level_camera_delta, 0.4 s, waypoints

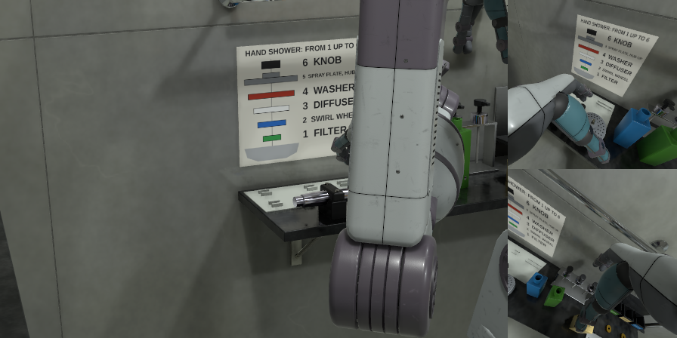R 440 261 1635, 0 100 0, -38 0 92, 119, tips 21 -14 152, 30 130 154, 6 130 155. L 235 432 1498, 32 71 63, 89 0 -46, 119, tips 21 14 152, 34 -130 154, 9 -130 154. Camera 532, -1 29 96, 100 2 0

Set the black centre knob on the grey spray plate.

R500500500 L492491504499521510479t500486502i500514501m500516501
